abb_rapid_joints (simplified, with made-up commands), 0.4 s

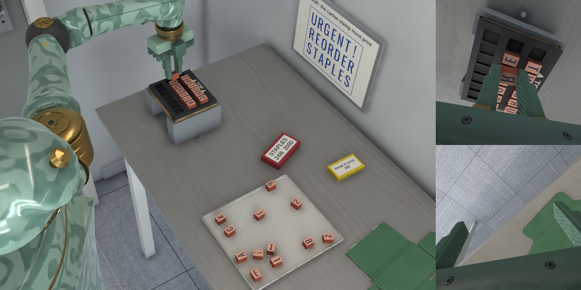R joints 122 48 -101 107 -110 112 -159, 467 -227 262, 0 0 -100, 0 100 0, 110. L joints 101 112 -94 84 124 -107 -44, 230 698 146, 1 -2 -100, 77 64 0, 21. Torso joints 290. Base. Camera 365 -373 1066, -1 66 -75, 100 2 0
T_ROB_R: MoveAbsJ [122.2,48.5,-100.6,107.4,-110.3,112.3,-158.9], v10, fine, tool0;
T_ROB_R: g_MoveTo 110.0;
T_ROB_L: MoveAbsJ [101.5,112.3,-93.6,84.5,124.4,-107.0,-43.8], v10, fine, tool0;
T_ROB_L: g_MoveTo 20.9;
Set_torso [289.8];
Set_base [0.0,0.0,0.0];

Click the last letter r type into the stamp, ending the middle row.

T_ROB_L: MoveAbsJ [103.9,112.1,-97.3,79.4,122.3,-104.6,-56.9], v80, fine, tool0;
T_ROB_L: g_MoveTo 0.0;
Set_base [0.1,0.1,0.0];
